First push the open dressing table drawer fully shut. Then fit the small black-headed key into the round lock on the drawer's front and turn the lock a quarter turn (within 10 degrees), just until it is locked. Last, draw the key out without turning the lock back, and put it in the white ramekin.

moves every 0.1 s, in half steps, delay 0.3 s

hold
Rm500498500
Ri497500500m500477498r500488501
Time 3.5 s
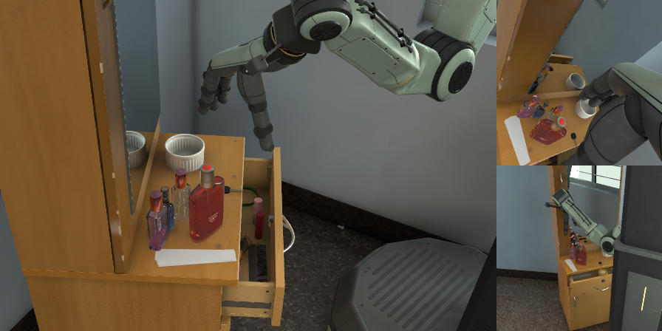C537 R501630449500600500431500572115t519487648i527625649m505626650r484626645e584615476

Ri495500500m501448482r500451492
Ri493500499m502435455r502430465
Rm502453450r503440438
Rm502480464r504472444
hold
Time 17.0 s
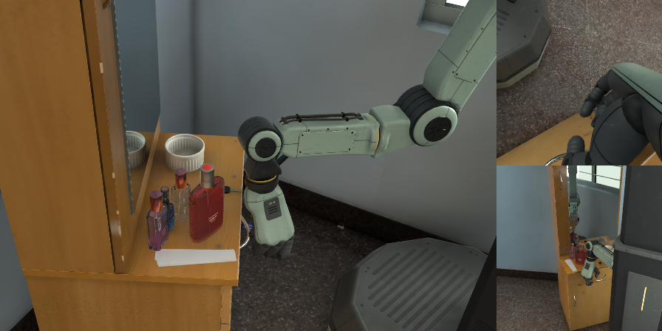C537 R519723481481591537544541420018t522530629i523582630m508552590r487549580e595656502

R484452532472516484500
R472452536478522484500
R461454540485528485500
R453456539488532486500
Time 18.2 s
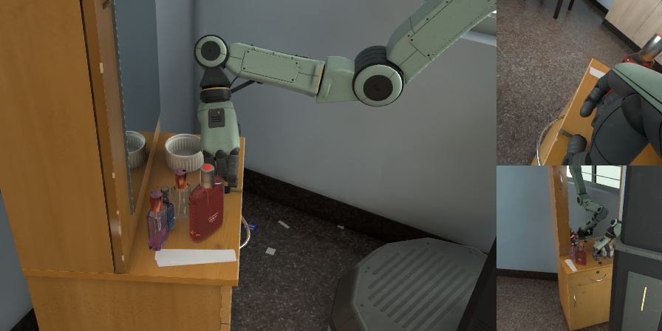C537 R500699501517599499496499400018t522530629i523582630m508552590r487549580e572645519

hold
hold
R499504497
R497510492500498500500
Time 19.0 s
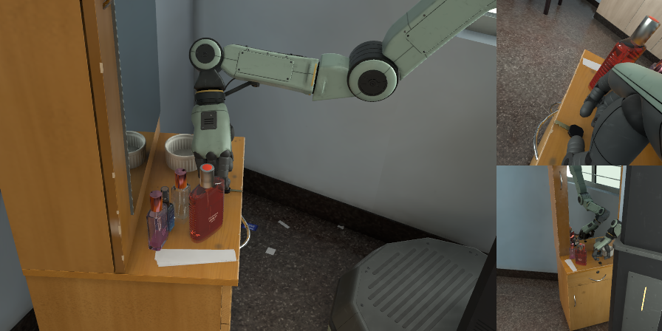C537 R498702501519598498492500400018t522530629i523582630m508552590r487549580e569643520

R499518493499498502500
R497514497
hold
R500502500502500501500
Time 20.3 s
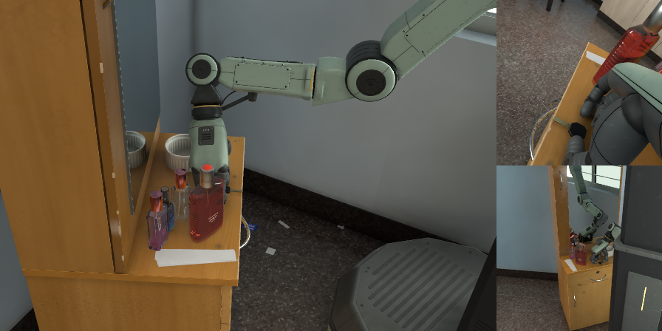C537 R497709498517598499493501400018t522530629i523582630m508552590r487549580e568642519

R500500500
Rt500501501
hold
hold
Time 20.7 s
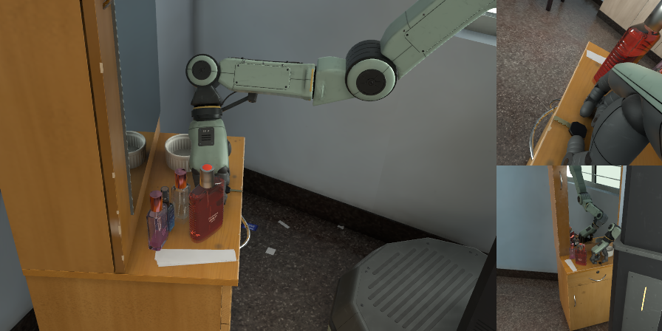C537 R496709498517599499493501400018t522530628i523582630m508552590r487549580e568641519

hold
hold
Rt500501500i500499500
Rt500504500i500496500
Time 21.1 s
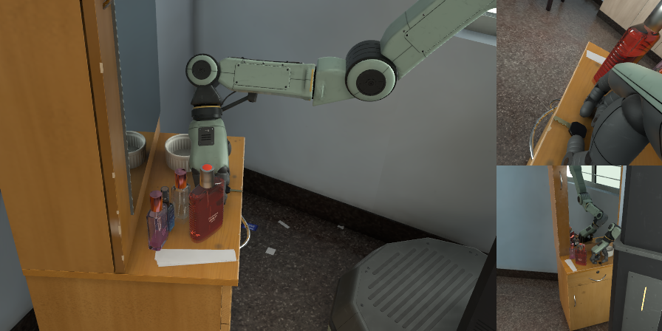C537 R496709498517598500493501400017t522531629i523582630m508552590r487549580e568642519

Rt500505500i500495500
Ri500495500
Ri501495500
Ri501495500
Rt500502500i501495500
Rt500503500i500495500
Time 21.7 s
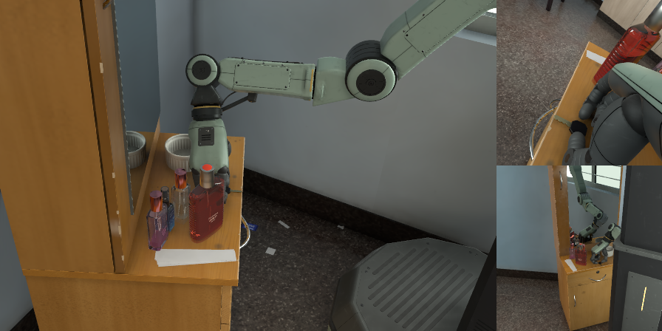C537 R497709498517598499493501400010t522535629i523577630m508552590r487549580e568642519

Rt500503500i500495500
Rt500502499i500497499m500500499r500500499
Ri501497498m500500497r500500498
Rt500504498i501495498r500500497
Rm500500497r500500497
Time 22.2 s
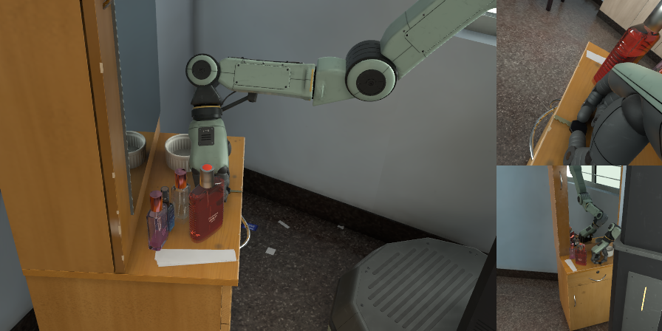C537 R497709498517598499493501400006t522537629i524572631m508552590r487549580e568642519

R502498501500506500500m500500497r500500497
R501494503500516500500t501505498i501495497m500500497
R499494502500528500500
R499496502500540500500t501507497i501493496m500500497r499501498
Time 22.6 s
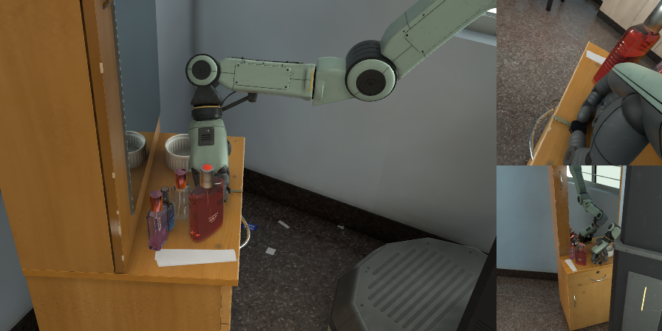C537 R497709498517598499493501400006t522537629i524571631m508552587r487549577e568642519

R501500503498546499500t501508497r500501497
R501502503498546499500t500509497i501492497m500501497r500501497
R501504503500538500500
R500504500501526503500t501510496i502491496
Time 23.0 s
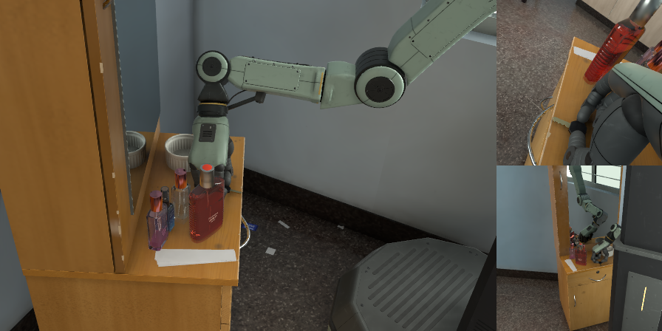C537 R496708499517598496473501404006t522537629i524571631m508552584r487549575e575646519

R500504500499514502500i502490495m500500499r500500499
R500502500500504500500t502511495m500500499
R500502500
Rt501512495i502489494m500500498r500501498
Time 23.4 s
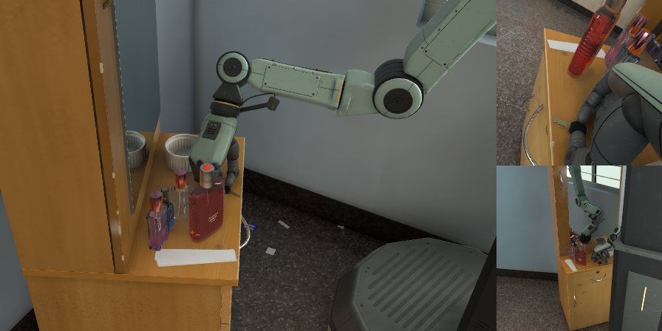C537 R496708499516598491448501414006t522537629i524571631m508553581r487550572e584652518

Rt501509496i501491495
Rt500504498i500496498m500500499r500500499
Rt500499500i501500500m500500501r500499501
Ri500501500
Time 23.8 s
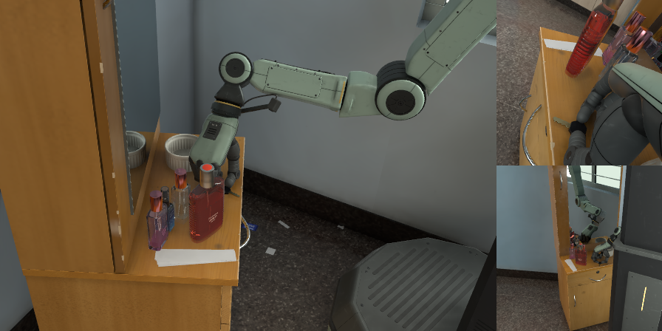C537 R496708499515598491445500416006t522537629i524571631m508553579r487550571e585652518

Rt500499500
Rt500498500i499502500r500500501
Rt500497500i500503500
Rt500494500i499507500m500500502r500500502
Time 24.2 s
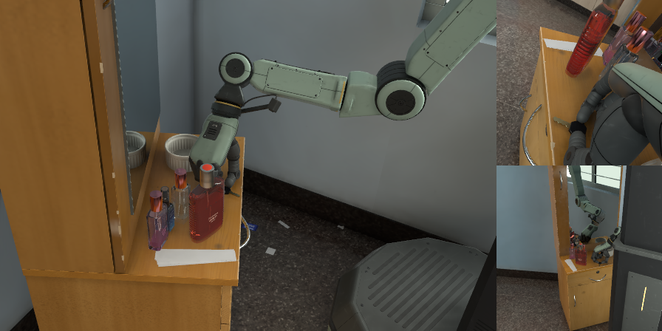C537 R496708499515598491445501416007t522536629i525571631m508553579r487550570e585652518

Rt500493501i499510499m500499506r500499505
Rt500496500i499507499m500500507r500499506
Rt501500500m500500506r500499506
Rm500500504
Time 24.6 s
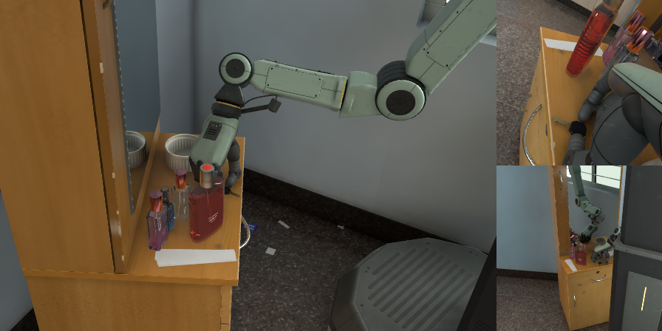C537 R496709499515598491445500416015t522531629i524577631m508553581r487550572e585652518

Rt500502500m500500503r500500502
hold
Rm500500501
R500498500499500497500
R500494500496498494500
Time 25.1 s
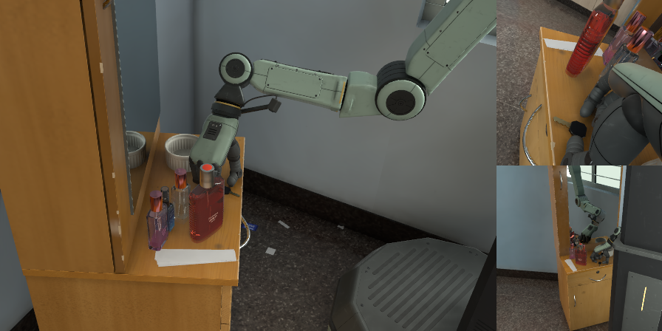C537 R496709499515598491445500416018t522530629i523582630m508553589r487549579e585652518

R497494501490496487500
R497496501487496479500
R497498503485494474500
R497498501483492473500
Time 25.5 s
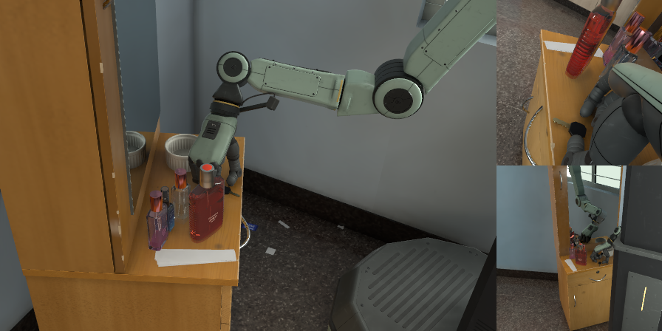C537 R497708499518598489446500416017t522531629i523582630m508553589r487549579e584651519

R497498501484494476500
R499500502488496482500
R499500502493498491500
hold
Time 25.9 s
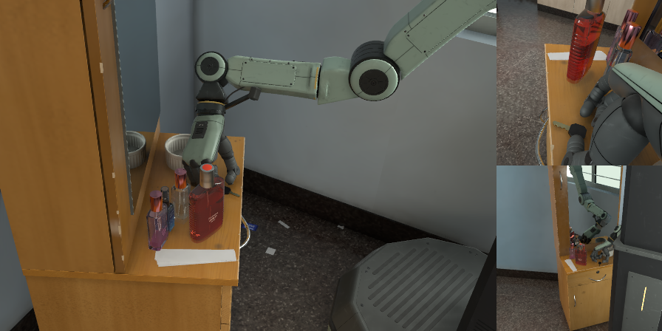C537 R497707499537590479450500413017t522531629i523582630m508553589r487549579e571643522

R500500500500500500500
hold
hold
R500502500
R499504497
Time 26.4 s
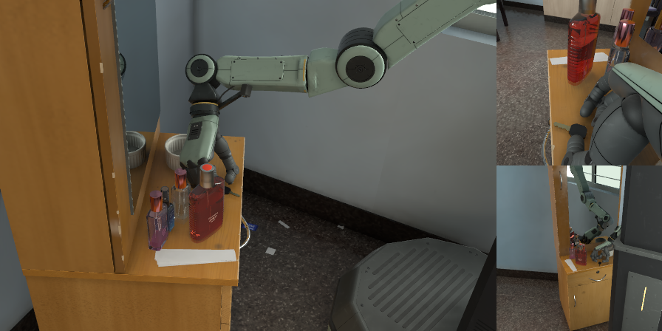C537 R497707499544586475452499412017t522531629i523582630m508553589r487549579e564638525

R499506497
R500506500
R500506500
R500504500
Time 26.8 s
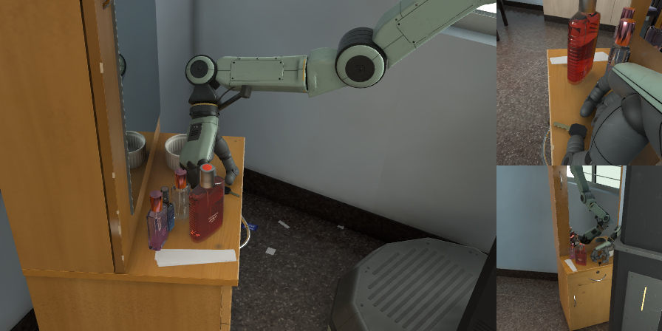C537 R497708498544587475452499413017t522531629i523582630m508553589r487549579e564637525

R500506500
R500508500
R500500500t499499500
hold
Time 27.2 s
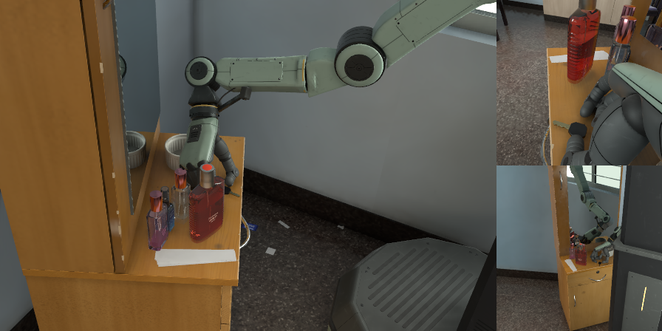C537 R497709498543587475452499412017t523531629i523582630m508553589r487549579e563637525

hold
Rt499500500
hold
hold
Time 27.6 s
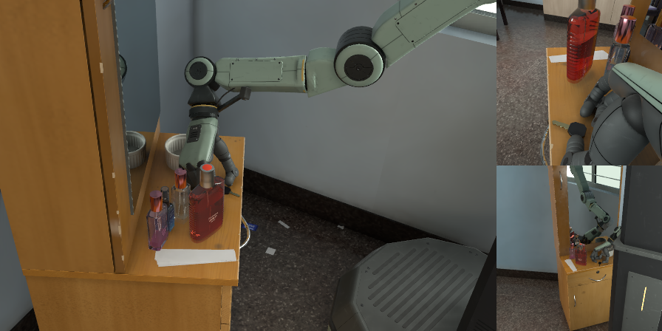C537 R496709498544587476452500412018t523530629i523582630m508553589r487549579e563637525

hold
Rt499503500i500496500
Rt500505500
Ri501495500
Ri501495500
Rt500502500i501495500
Ri500495500
Rt499502500i500495500
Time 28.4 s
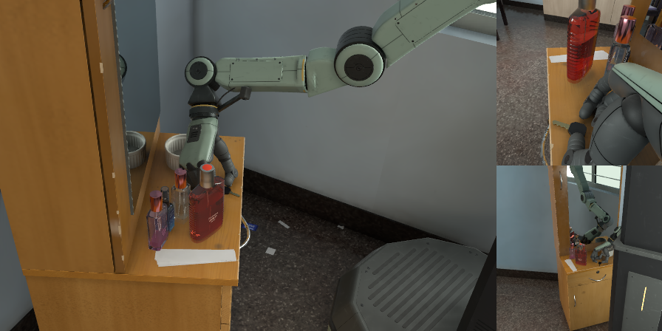C537 R497709498544587475452500412012t522534628i523578630m508553589r487549579e563637525

Rt499503500i500495500
Rt500504500i501495500
R502502501t500502499i500497498
Rt501507496i502493495m500500497r500500497
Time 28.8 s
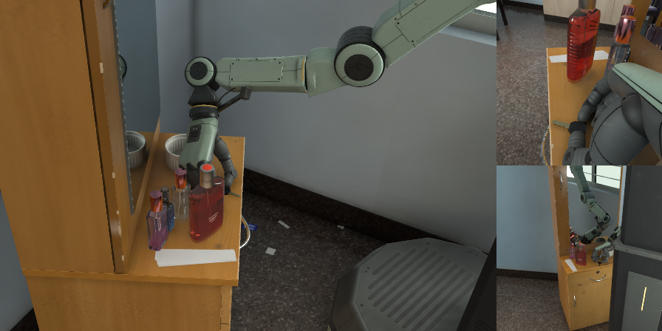C537 R497709498544587475452499412007t523536628i524572631m508553589r487549579e563637525

Rt501512494i502488493m500500496
Rt501513494r500500496
Rt501511495i502489494m500500496r500500497
R501500498t501512494i503488493m500500496r500500497
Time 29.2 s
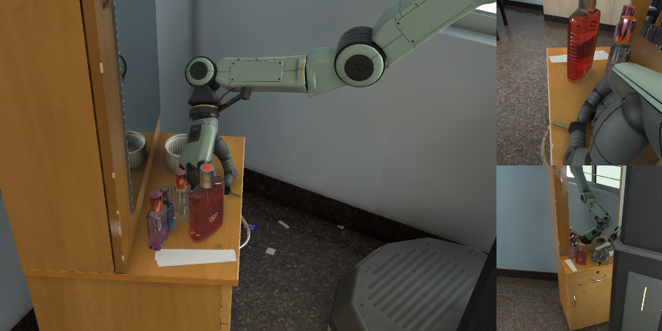C537 R497709499543587475452499412006t523537629i524571631m508553588r487549578e563637525

R501498498m500500496r500500497
R500494500t501510495i502489494m500500496r500501497
R500490500t500506497i500493496m500500496r500501497
R500486500t500505498i499494497r500501497
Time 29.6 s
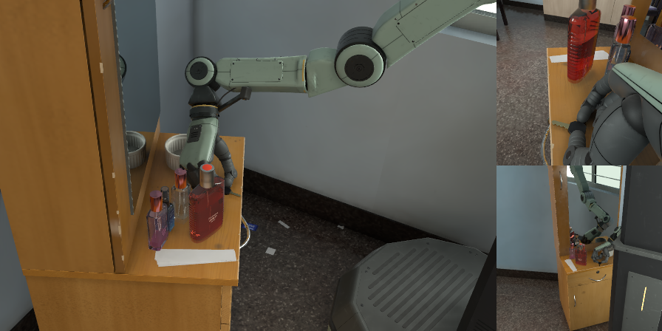C537 R497709498544587475452500412006t523537628i525571631m508553583r487549574e563637525

R500486500m500500497r500501497
R500488500m500501497
Rr500501498
hold
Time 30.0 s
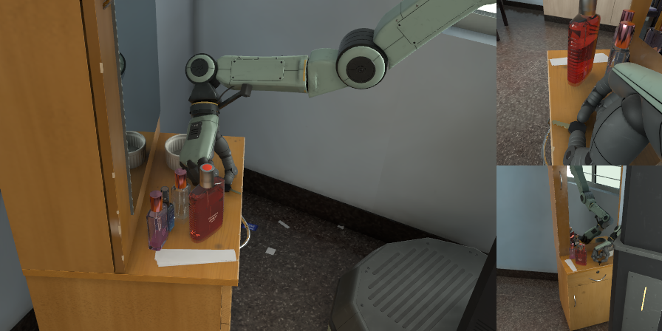C537 R497706498543587475452499412006t523537629i524571631m508553578r487550570e564638524

hold
R500498500
R506482501498504495500
R517464501496512490500
R530458500492518483500i501494497r499501500
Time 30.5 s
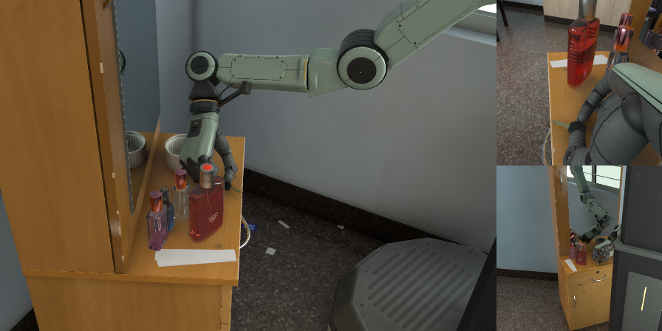C537 R497705498544587475452499412007t523537629i524571631m508554576r487551567e565638524

R540458498490522478500t501507497i502493497
R547468496489526476500t501509496i502491496
R550478495489526474500t501510495i502490495
R550488495488526473500t501511495i501489494
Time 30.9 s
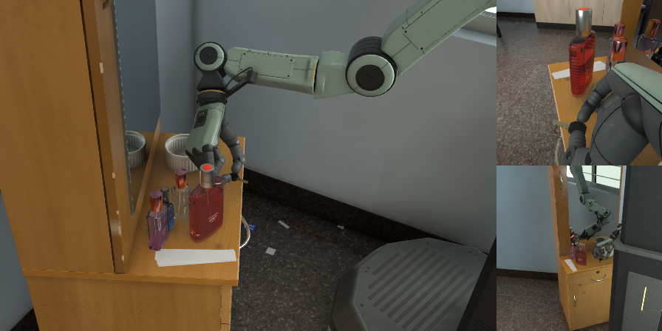C537 R502697498548581467443501418007t523537629i524571631m508554576r486552567e570642525

R550496495487526475500t501513494i501488493
R550502495489524476500i502488493
R545504495489524476500
R544508495489526476500t501511495i502490495
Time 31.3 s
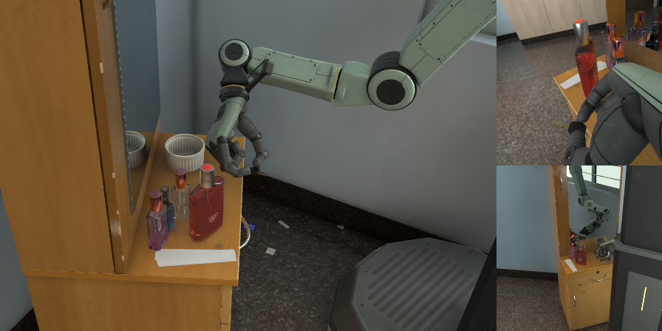C537 R513692496554568451428507431007t523537629i524571631m508554576r486552567e582650524

R542512494489526476500t501507497i501493497
R539514495489524476500t501505497i501495497
R535516495489524476500
R532518496489524476500
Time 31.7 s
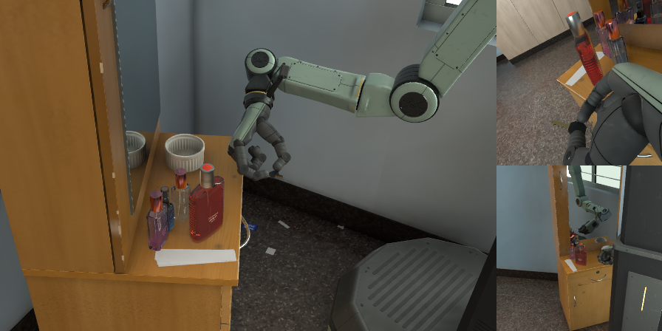C537 R523693494554554435418516445007t523537629i524571631m508554576r486552567e595656523

R528520495490524476500
R526520496490526476500
R524520495489526476500
R519522495488524477500
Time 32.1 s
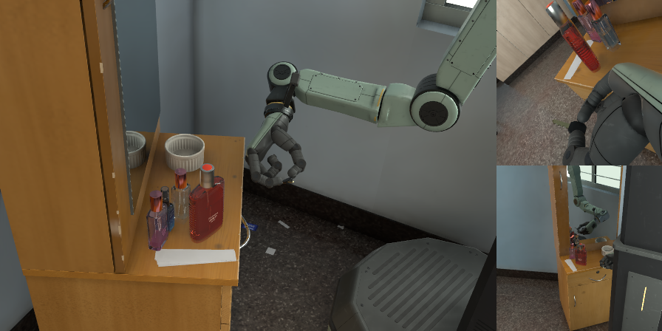C537 R530696493548538421413528460007t523537629i524572631m508554576r486552567e606659520

R517522496490524478500
R515522495490526476500
R512524497490526476500
R510524496490524476500
